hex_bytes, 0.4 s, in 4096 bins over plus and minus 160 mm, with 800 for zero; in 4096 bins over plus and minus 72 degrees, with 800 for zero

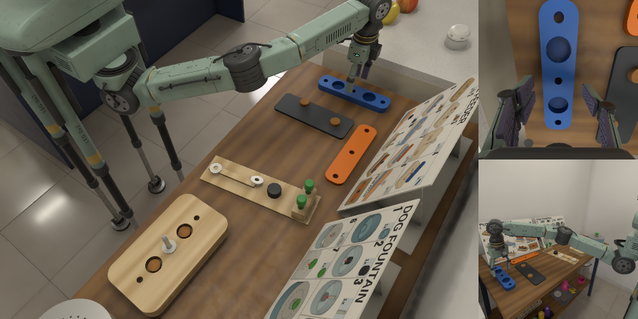R 297 775 871, 0 100 0, -58 0 -81, 70. Base. Camera 1689, -6 80 60, 100 8 0

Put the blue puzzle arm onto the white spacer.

8057FB8488008008006AD800800800
